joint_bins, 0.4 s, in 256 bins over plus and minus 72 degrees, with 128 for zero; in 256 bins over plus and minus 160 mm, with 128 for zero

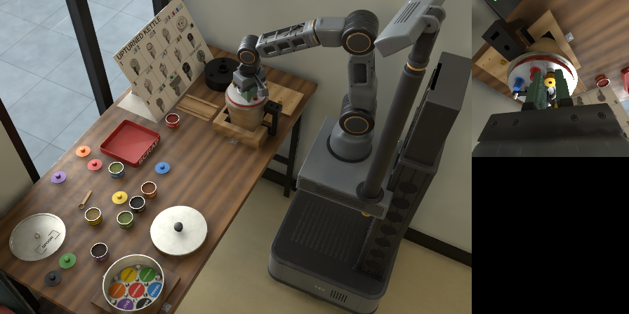R joints -10 3 115 0 62 -141, 421 64 211, 0 0 -100, 48 88 0, 18. Torso joints 432. Base. Camera -59 1211 1420, 26 -57 -78, -91 -42 0

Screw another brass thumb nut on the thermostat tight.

128 128 128 128 128 213 0 128 128 128 128
